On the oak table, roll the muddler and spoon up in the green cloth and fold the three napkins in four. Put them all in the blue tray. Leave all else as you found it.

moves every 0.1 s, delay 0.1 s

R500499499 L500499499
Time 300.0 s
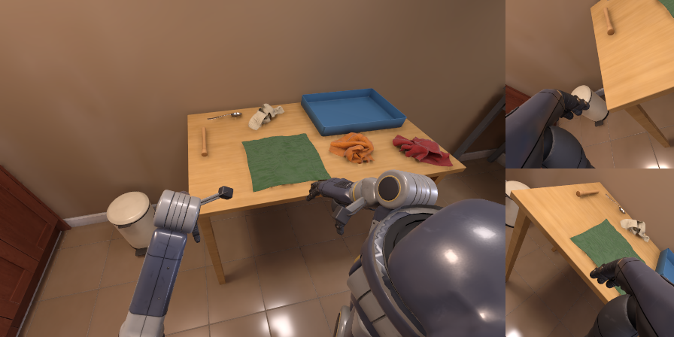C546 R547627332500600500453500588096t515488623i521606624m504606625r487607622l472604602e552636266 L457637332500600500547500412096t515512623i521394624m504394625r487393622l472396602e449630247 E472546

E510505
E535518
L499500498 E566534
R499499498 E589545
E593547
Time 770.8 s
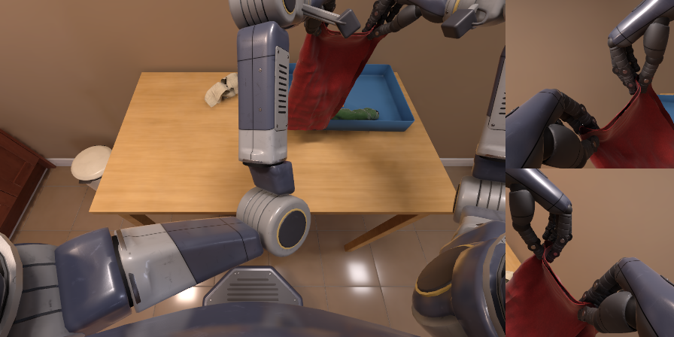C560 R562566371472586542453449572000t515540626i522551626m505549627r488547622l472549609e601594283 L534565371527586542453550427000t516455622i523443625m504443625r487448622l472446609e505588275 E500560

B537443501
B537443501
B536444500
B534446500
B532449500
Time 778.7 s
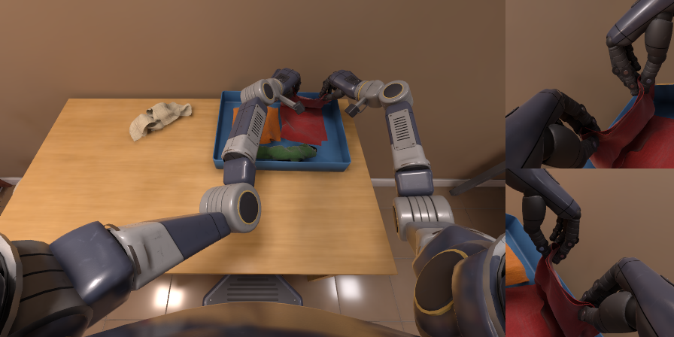C560 R560635397474588540452452573000t515540626i522551626m505549627r488547622l472549609e584613282 L533635399526588540452548426000t516455621i523444625m504443625r487448622l472446609e489605285 E500560

R497516478503500501500 L497516481503500498500
R497516481503500501500 L497516483502500499500
R497516483502500502500 L497516485502500499500
R498517485 L498517487502500498500
R498517486502499501500 L497518487502500498500
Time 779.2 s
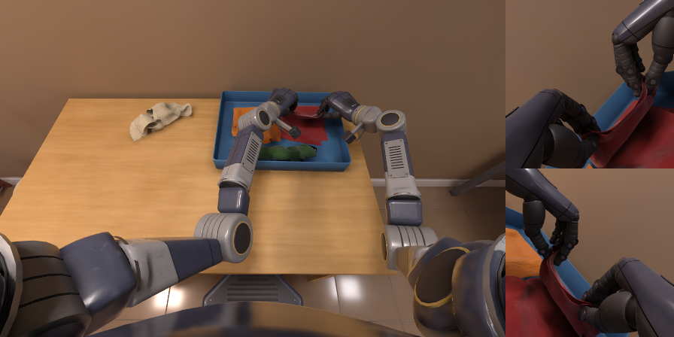C560 R559644386471585544454447571000t515540626i522551626m505549627r488547622l472549609e579622270 L532644390528585544454553429000t516455621i523444625m504443625r487448622l472446609e485615275 E500560

R498517486502499501500 L497518487502500499500
R498517486502500501500 L498517488502500499500
R498515488502500501500 L498515490502500499500
R498513491501500501500 L498513492e493505495
R499509493 L498509494501500499500e496503497
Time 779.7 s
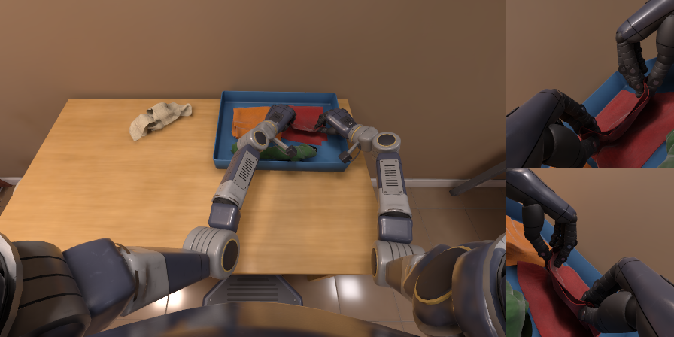C560 R559654379469583547454444569000t515540626i522551626m505549627r488547622l472549609e574627263 L531654384530583547455556431000t516455622i523444625m504443625r487448622l472446609e478621270 E500560

R499506495501500501500 L499506495e496502499
hold
R499500499500500500500
hold
L499499499
